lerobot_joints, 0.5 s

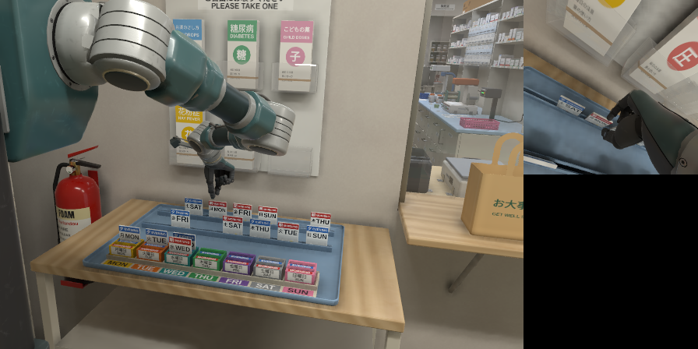R joints 60 29 -81 75 31 -59 69, 666 -99 112, 1 1 -100, 99 -14 1, 7, tips 15 31 124, 16 63 126, 6 43 74, -10 40 66, -21 39 60. Torso joints 832. Base. Camera -476 -450 527, 94 17 -28, 19 -98 3
{"j1.pos": 60.3, "j2.pos": 29.1, "j3.pos": -81.2, "j4.pos": 75.2, "j5.pos": 30.9, "j6.pos": -58.5, "j7.pos": 68.6, "grip.pos": 7, "thumb_x.pos": 15.0, "thumb_y.pos": 31.0, "thumb_z.pos": 124.3, "index_x.pos": 15.7, "index_y.pos": 62.8, "index_z.pos": 125.6, "middle_x.pos": 6.1, "middle_y.pos": 43.5, "middle_z.pos": 74.2, "ring_x.pos": -9.6, "ring_y.pos": 40.0, "ring_z.pos": 65.5, "little_x.pos": -21.3, "little_y.pos": 38.8, "little_z.pos": 59.7, "t1.pos": 832.4, "forward.pos": 0.0, "left.pos": 0.0, "turn_left.pos": 0.0}

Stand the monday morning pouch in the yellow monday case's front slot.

{"j1.pos": 60.3, "j2.pos": 25.2, "j3.pos": -80.9, "j4.pos": 66.4, "j5.pos": 31.8, "j6.pos": -54.2, "j7.pos": 64.9, "grip.pos": 7, "thumb_x.pos": 15.0, "thumb_y.pos": 30.6, "thumb_z.pos": 124.3, "index_x.pos": 15.1, "index_y.pos": 62.9, "index_z.pos": 124.9, "middle_x.pos": 6.5, "middle_y.pos": 43.5, "middle_z.pos": 74.4, "ring_x.pos": -9.7, "ring_y.pos": 40.1, "ring_z.pos": 65.6, "little_x.pos": -20.8, "little_y.pos": 38.8, "little_z.pos": 59.1, "t1.pos": 832.4, "forward.pos": -0.1, "left.pos": -0.1, "turn_left.pos": 0.0}
